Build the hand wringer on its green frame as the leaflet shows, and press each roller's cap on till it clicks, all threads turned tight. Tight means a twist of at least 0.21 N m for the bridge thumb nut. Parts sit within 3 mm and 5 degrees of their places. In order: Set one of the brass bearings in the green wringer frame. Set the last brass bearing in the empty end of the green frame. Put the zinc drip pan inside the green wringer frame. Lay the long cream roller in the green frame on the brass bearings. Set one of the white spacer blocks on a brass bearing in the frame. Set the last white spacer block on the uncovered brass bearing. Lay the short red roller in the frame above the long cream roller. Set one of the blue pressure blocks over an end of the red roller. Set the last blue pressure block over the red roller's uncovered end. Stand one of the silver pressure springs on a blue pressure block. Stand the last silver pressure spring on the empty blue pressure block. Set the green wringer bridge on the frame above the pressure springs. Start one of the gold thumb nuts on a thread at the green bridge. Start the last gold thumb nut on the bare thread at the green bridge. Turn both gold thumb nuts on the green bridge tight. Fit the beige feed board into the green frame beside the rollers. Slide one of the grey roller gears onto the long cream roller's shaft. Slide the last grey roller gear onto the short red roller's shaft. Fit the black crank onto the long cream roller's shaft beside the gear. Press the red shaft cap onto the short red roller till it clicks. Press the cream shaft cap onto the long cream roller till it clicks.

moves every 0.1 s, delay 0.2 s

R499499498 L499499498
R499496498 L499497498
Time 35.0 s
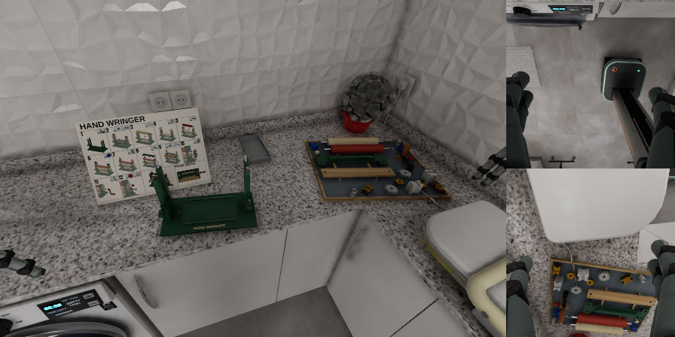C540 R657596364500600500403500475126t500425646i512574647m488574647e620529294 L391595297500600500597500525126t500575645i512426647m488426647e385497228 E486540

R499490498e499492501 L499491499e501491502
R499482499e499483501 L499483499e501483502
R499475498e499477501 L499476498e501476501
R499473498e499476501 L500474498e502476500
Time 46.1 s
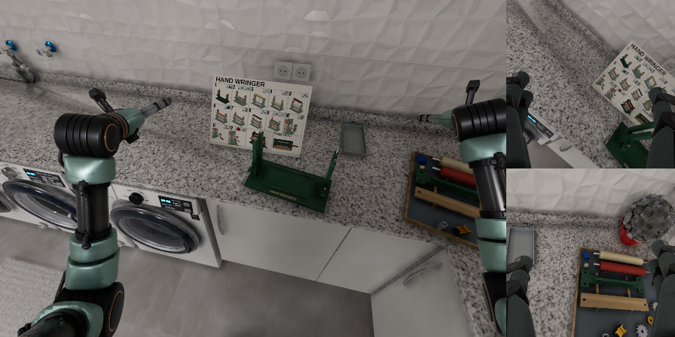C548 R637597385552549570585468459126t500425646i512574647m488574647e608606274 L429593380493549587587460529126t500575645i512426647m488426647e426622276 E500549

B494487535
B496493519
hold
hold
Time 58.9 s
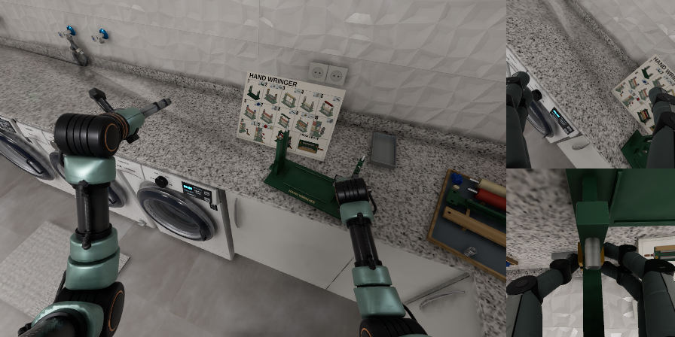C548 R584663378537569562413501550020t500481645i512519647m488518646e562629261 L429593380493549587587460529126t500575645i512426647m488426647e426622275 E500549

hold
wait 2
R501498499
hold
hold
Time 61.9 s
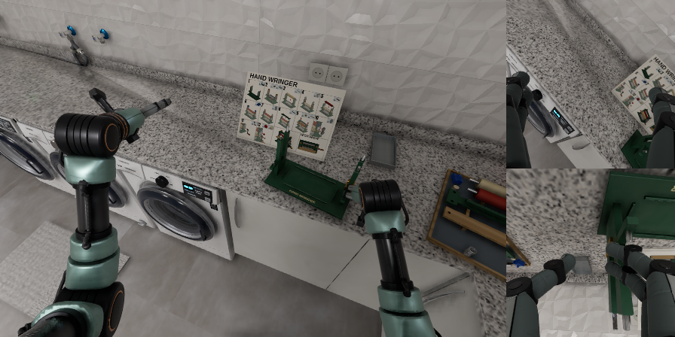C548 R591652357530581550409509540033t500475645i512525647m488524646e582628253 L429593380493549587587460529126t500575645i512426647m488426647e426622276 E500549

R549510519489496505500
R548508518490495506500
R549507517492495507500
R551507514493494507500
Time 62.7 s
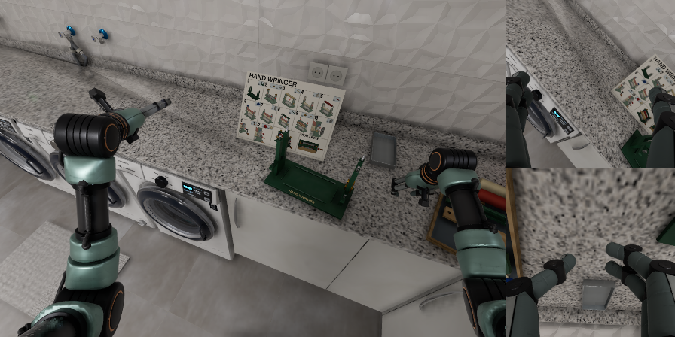C548 R633661370508595529403501524033t500475645i512525647m488524646e605607276 L429593380493549587587460529126t500575645i512426647m488426647e426622275 E500549

R503499499
hold
hold
hold
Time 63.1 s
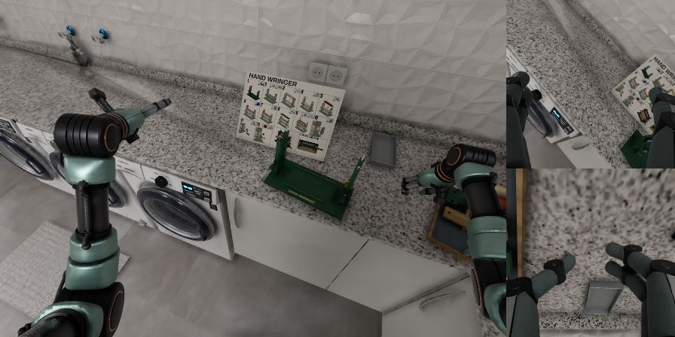C548 R637662370506596528402499521033t500475645i512525647m488524646e606604279 L429593380493549587587460529126t500575645i512426647m488426647e426623275 E500549

hold
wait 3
B501498496
R499499499 B502491486
B503481472
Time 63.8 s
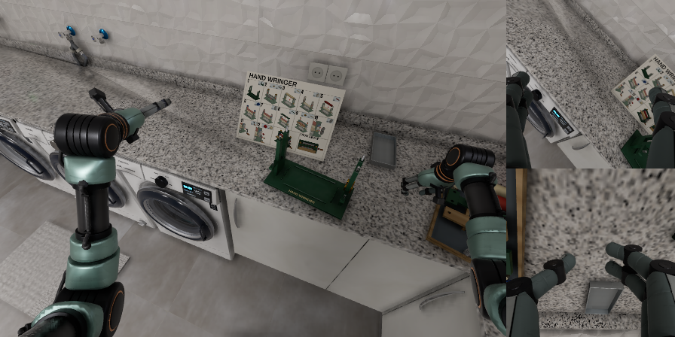C548 R637662370506596528402500522033t500475645i512525647m488524646e606605279 L429593380493549587587460529126t500575645i512426647m488426647e426623275 E500549

R503501499 B504471457
B506463444
B506457434
B506452428
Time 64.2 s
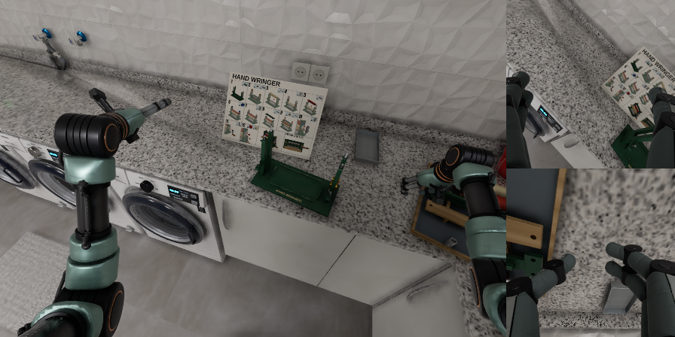C548 R638661371507596528402500522033t500475645i512525647m488524646e612605277 L429593380494549587587460529126t500575645i512426647m488426647e432623277 E500549

B506450424
B506450424
B506454429
B505459437
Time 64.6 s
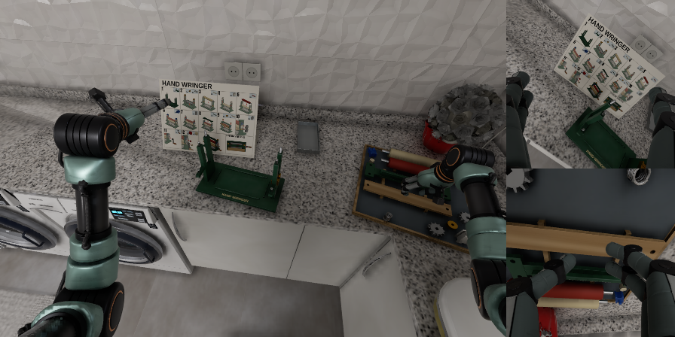C548 R637662370506596528402500522033t500475645i512525647m488524646e606605278 L429593379493549587587460529126t500575645i512426647m488426647e426622274 E500549

B505467448
B504475461
B503485477
hold
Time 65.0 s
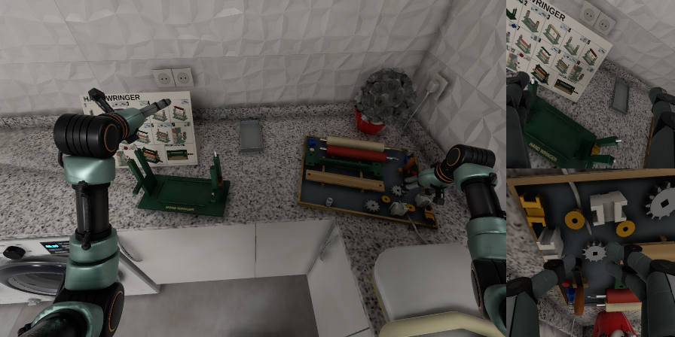C548 R636662370505596528402499522033t500475645i512525647m488524646e605605277 L428593380493549587587461530126t500575645i512426647m488426647e425622276 E500549

hold
hold
hold
hold
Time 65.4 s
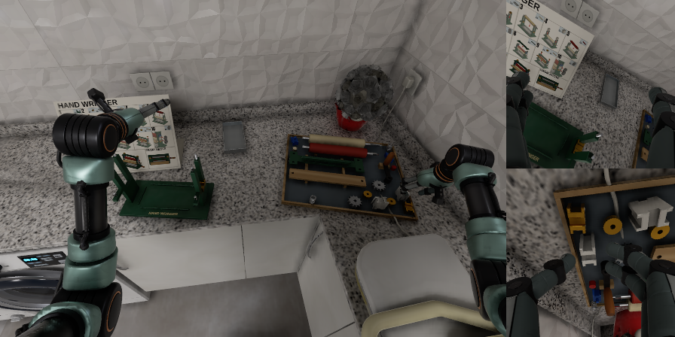C548 R636662370506596528402500522033t500475645i512525647m488524646e605605279 L428593380493549587587460530126t500575645i512426647m488426647e425622275 E500549

hold
hold
hold
hold
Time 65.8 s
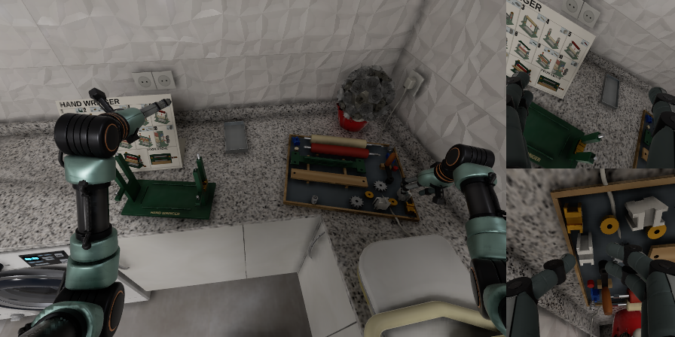C548 R636662370506596528402499522033t500475645i512525647m488524646e605605279 L429593380493549587587460529126t500575645i512426647m488426647e425622275 E500549

R501503491499501500500i500499500
R506509485497502500500
R509513481497502501500
R508512483497502501500
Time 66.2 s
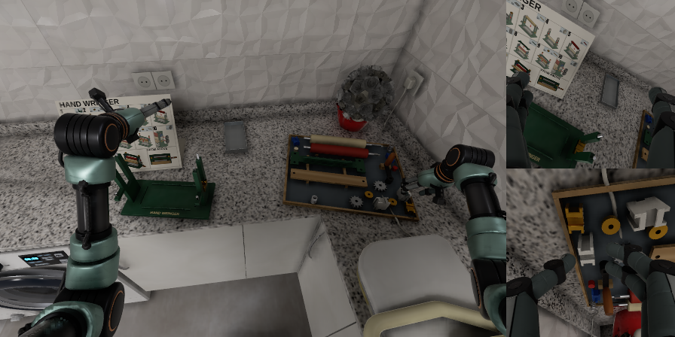C548 R638663368506596527403500523033t500475645i512524647m488524646e607605277 L429593380493549587587460529126t500575645i512426647m488426647e426622275 E500549

R504507488
R501501495
hold
hold
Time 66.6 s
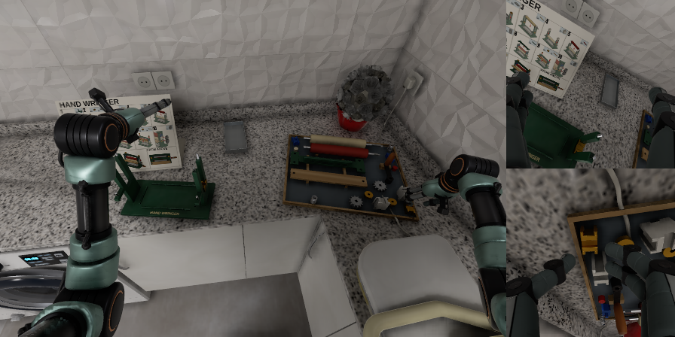C548 R640668363506597524403500525032t500475645i512524647m488524646e607606275 L429593380493549587587460529126t500575645i512426647m488426647e426622275 E500549

hold
hold
R500508501
R502517503
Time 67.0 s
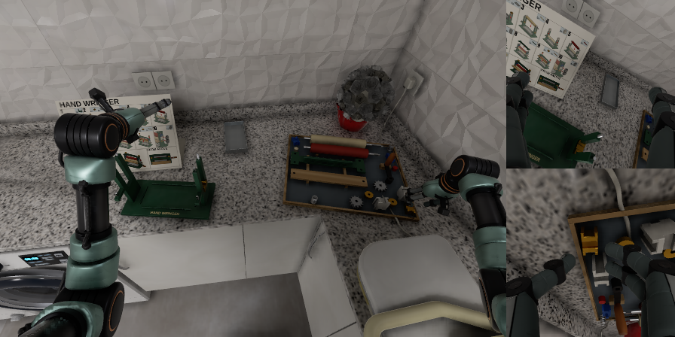C548 R640668363506597524403500525032t500475645i512524647m488524646e608605275 L429593380493549587587460529126t500575645i512426647m488426647e426622275 E500549

R502521504
R502520504
R501516503500501499500
R500512502
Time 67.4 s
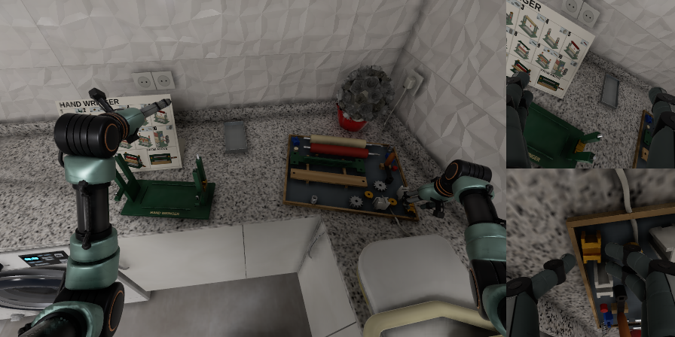C548 R641676365506597523403500525032t500475645i512524647m488524646e605605280 L429593380493549587587460529126t500575645i512426647m488426647e426622275 E500549

R500509501
R501507501
R501505500
R502501499
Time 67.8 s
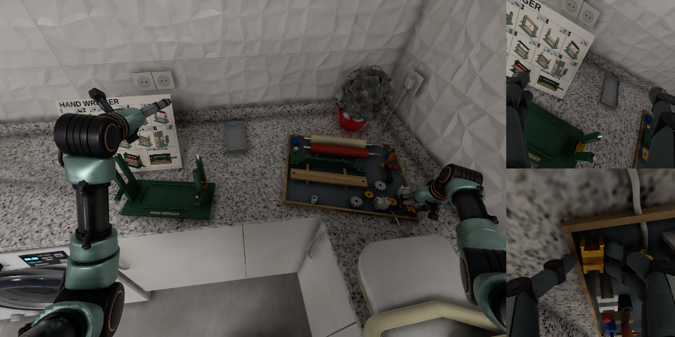C548 R642681366506597523403500525032t500475645i512524647m488524646e602603284 L429593380493549587587460529126t500575645i512426647m488426647e426623275 E500549

R503499497
R504498497
R503500497m500499500
R501501498
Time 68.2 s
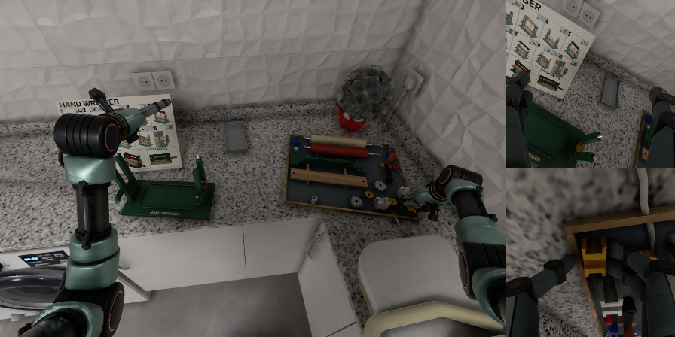C548 R643682366507597523403500525033t500475645i512524647m488525647e603602285 L429593380493549587587460529126t500575645i512426647m488426647e426622275 E500549

R499501498
R499501498
hold
Ri500499500m500498500
Rt500504500i500495500m500499500
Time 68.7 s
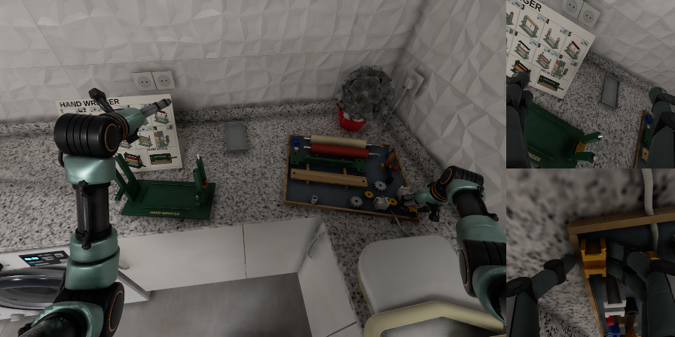C548 R644682366506597524403500525032t500475645i512524647m488524647e603601286 L429593380493549587587460529126t500575645i512426647m488426647e426623275 E500549

Rt500510500m500499500
Rm500501500
Rt500499500i500494500
Rt500501500i500498500m500499500
Rt500506498i500494498m500493499
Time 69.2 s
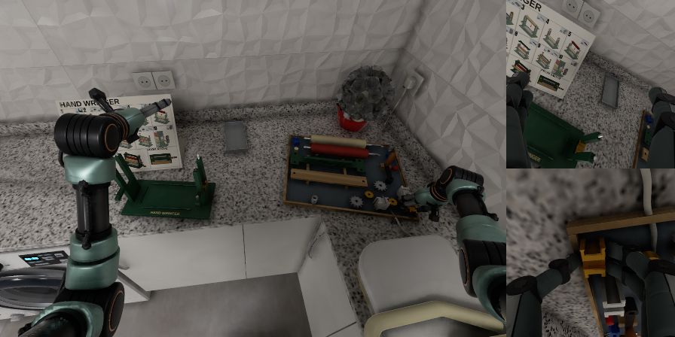C548 R644682366507597523403500525025t500482645i512522647m488525647e603601286 L429593380493549587587460529126t500575645i512426647m488426647e426623275 E500549

Rt500514495i500490496m500488497
Rt500517493i500486495m500486496
Rt500514494
Ri500486496m500486496
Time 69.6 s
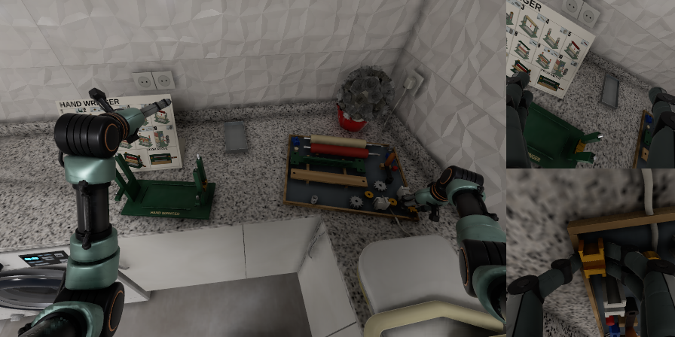C548 R644682366507597523403501525020t500484644i512521646m488523647e603601286 L429593380493549587587460529126t500575645i512426647m488426647e426622275 E500549

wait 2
R499499498
R500492498
R499482498
R497468500
R492459502500502500500
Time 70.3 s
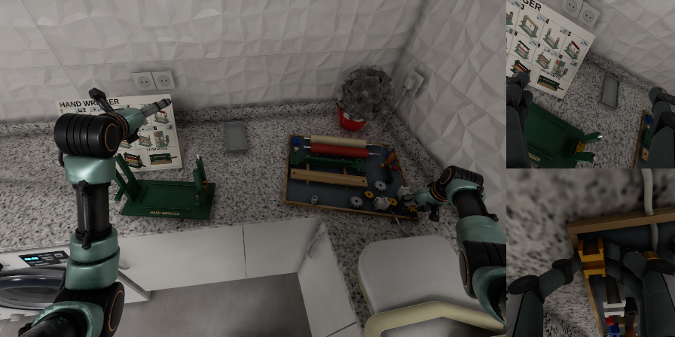C548 R644681366506597523403500525020t500484644i512520646m488522647e603602283 L429593380493549587587460529126t500575645i512426647m488426647e426622275 E500549

R479457510500505501500t500510496i500492497m500491497
R466458519499508501500t500511496i500490497m500490497
R456459524499511501500t500513495i500489496m500489496
R454459525499513501500t500515494i500488496m500487496
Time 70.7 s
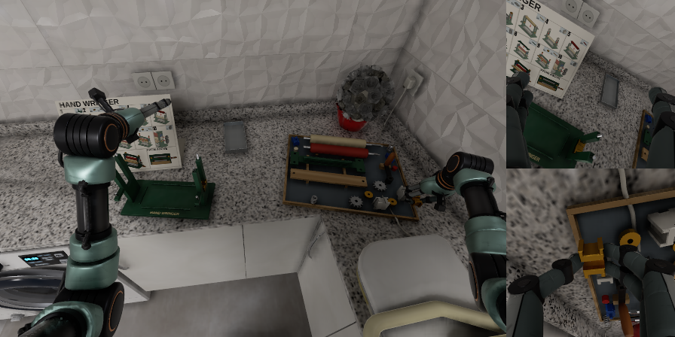C548 R636663371507597522405500532020t500484644i512520646m488522646e603604283 L429593380493549587587460529126t500575645i512426647m488426647e426623276 E500549

R456457521500514500500
R459454517501515500500
R460451513502516499500
R461449512503518499500
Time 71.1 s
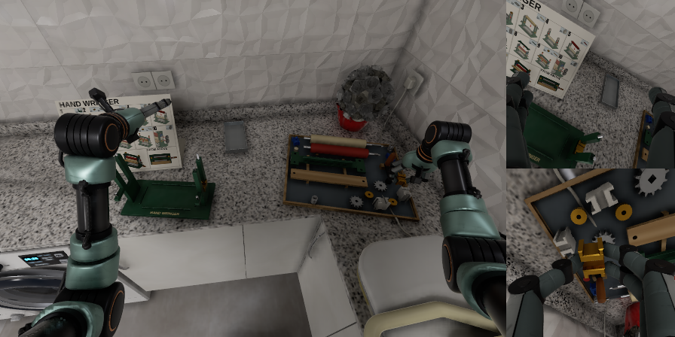C548 R621648378511597520412500547020t500484645i512520646m488521646e594603290 L429593380493549587587460529126t500575645i512426647m488426647e426622275 E500549

R463450509503518500500
R466452506503517500500
R475462503503514500500
R484474502502509500500
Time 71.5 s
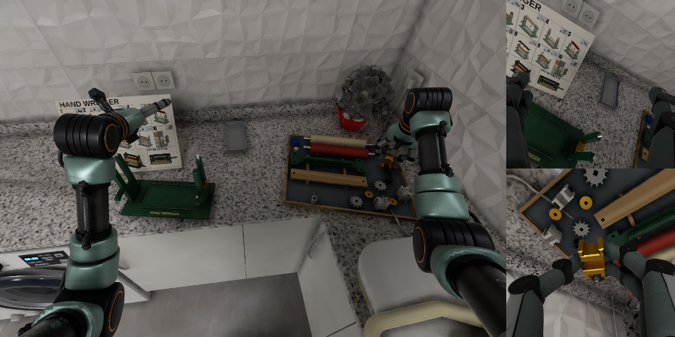C548 R605628384516596521426498568020t500484645i512520646m488521646e584600299 L429593380493549587587460529126t500575645i512426647m488426647e426623275 E500549

R493488500501504500500
hold
R500499498
R500499498500500500500
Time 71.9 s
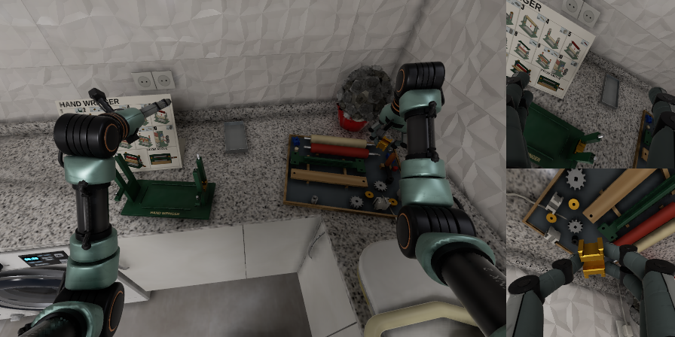C548 R599619385519596521435496576020t500484645i512520646m488521646e580598301 L429593380493549587587460529126t500575645i512426647m488426647e426622275 E500549

hold
B500504506
R500498499 B501511516
B501519529
